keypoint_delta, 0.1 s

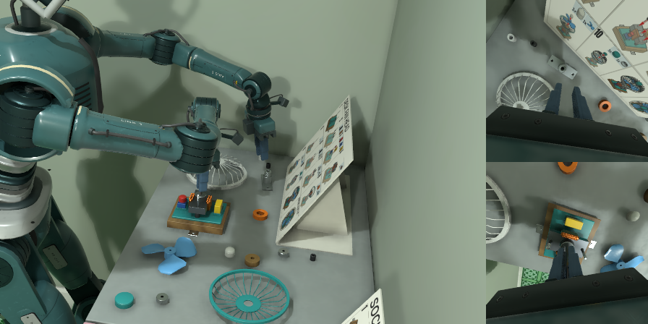R -44 783 1354, 0 100 -1, 38 -1 -92, 7. L 115 771 1536, 16 98 7, 38 0 -93, 22. Base. Camera 882, 4 46 89, 100 -8 0

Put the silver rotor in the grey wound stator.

R500505500503500493497500506 L500500500 B500500500
